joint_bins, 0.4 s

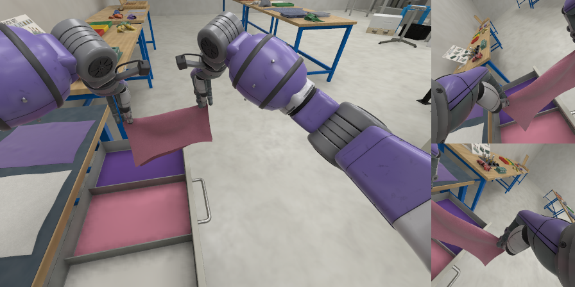R joints 96 30 -47 83 42 -87 34, 662 -164 1007, 0 0 -100, 100 1 0, 0, tips 12 46 121, 21 41 122, 3 56 126, -12 47 122. L joints 120 21 -87 78 59 -75 61, 656 38 1007, 0 0 -100, -100 -1 0, 0, tips 17 -40 123, 17 -53 124, 4 -48 126, -12 -47 122. Torso joints 408. Base. Head -20 41. Camera 173 -28 1296, 71 -26 -66, -34 -94 0

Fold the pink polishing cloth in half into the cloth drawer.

128 128 128 128 128 128 128 0 128 128 128 128 128 128 128 128 128 128 128 128 128 128 128 128 128 128 128 0 128 128 128 128 128 128 128 128 128 128 128 128 128 137 145 105 128 128
